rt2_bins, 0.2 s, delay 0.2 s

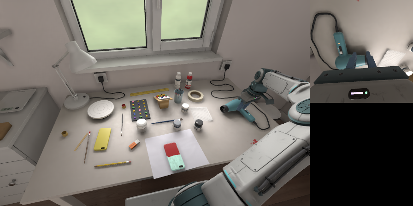R 468 -471 862, 11 2 -99, -19 98 0, 29. Base. Head -11 42. Camera 5 134 1421, 72 -14 -67, -20 -98 0

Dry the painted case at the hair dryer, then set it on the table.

0 116 163 126 126 133 124 160 128 128 128 128 128
